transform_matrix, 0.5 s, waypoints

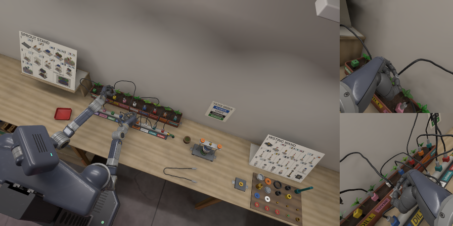R 648 -119 127, 76 53 -38, 58 -81 2, 2, tips 18 34 106, 19 56 108, 6 45 62, -10 43 56, -22 42 51. L 751 41 193, 71 -57 -41, -64 -77 -3, 2, tips 18 -34 106, 19 -56 109, 7 -45 63, -10 -43 56, -22 -41 51. Base. Camera -71 -465 1471, 53 4 -85, 31 -94 15
right matrix: 0.295 0.583 0.757 0.648 0.234 -0.812 0.534 -0.119 0.926 0.020 -0.376 0.127; gripper: 0.002; thumb: 0.018 0.034 0.106; index: 0.019 0.056 0.108; middle: 0.006 0.045 0.062; ring: -0.010 0.043 0.056; little: -0.022 0.042 0.051
left matrix: 0.302 -0.637 0.709 0.751 -0.283 -0.771 -0.571 0.041 0.910 -0.028 -0.413 0.193; gripper: 0.002; thumb: 0.018 -0.034 0.106; index: 0.019 -0.056 0.109; middle: 0.007 -0.045 0.063; ring: -0.010 -0.043 0.056; little: -0.022 -0.041 0.051
base: 0.000 0.000 0.000

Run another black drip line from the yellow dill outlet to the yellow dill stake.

right matrix: 0.296 0.581 0.758 0.648 0.233 -0.813 0.533 -0.120 0.926 0.019 -0.376 0.089; gripper: 0.000; thumb: 0.020 0.052 0.096; index: 0.023 0.039 0.097; middle: 0.006 0.045 0.063; ring: -0.011 0.042 0.056
left matrix: 0.303 -0.636 0.710 0.751 -0.283 -0.771 -0.571 0.040 0.910 -0.028 -0.413 0.143; gripper: 0.000; thumb: 0.020 -0.050 0.098; index: 0.023 -0.038 0.096; ring: -0.011 -0.043 0.056; little: -0.021 -0.041 0.052
